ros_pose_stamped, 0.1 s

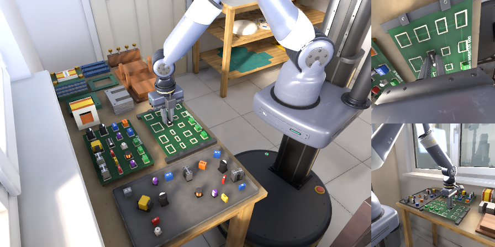R 413 -269 35, 0 -1 -100, -98 20 -1, 14. Base. Camera 832 337 655, -48 -58 -66, -76 65 -2
pose: {position: {x: 0.4134, y: -0.2691, z: 0.0348}, orientation: {x: 0.631, y: -0.776, z: 0.004, w: 0.001}}
gripper: {position: 0.0136}
base: {forward: 0.0000, left: 0.0000, turn_left: 0.000}

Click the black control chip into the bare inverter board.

pose: {position: {x: 0.4121, y: -0.2681, z: 0.0181}, orientation: {x: 0.631, y: -0.775, z: 0.003, w: 0.001}}
gripper: {position: 0.0000}
base: {forward: 0.0000, left: -0.0001, turn_left: 0.000}
